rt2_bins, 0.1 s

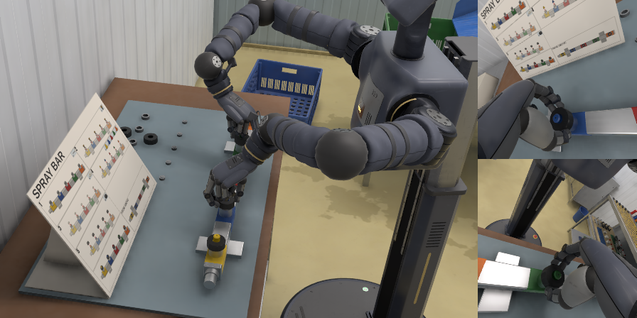R 415 -135 106, 0 0 -100, -81 58 0, 34, tips 15 22 124, 24 72 125, 7 72 125, -10 40 62, -21 40 56. L 491 139 107, 0 0 -100, -99 -17 0, 35, tips 15 -19 125, 24 -69 126, 6 -70 125, -10 -40 64, -21 -39 58. Camera 665 1330 1063, -14 -81 -57, -99 13 5

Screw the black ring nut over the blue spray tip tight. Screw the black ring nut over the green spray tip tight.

0 128 127 128 128 126 88 203 128 128 128 128 128 128 128 128 128 128 128 128 128 128 128 128 128 128 128 128 88 203 128 127 127 128 129 127 128 130 128 128 128 127 128 128 128
